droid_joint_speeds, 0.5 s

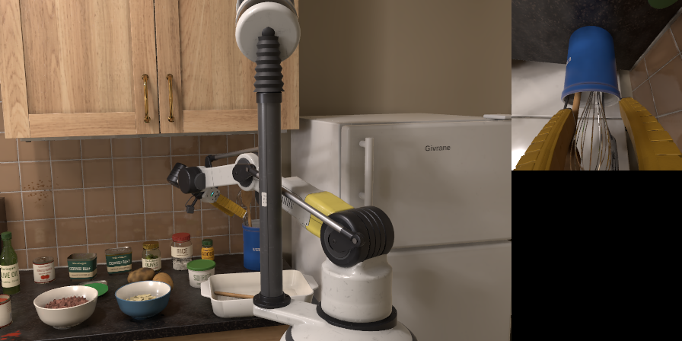R joints -71 74 101 -53 101 89, 470 639 201, 67 -44 -60, 46 88 -14, 64. Torso joints 230. Camera -989 -427 625, 82 55 -15, 56 -83 -2

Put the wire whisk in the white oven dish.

[0.06, -0.04, 0.06, -0.01, -0.17, -0.12, 0.43, 0.000]
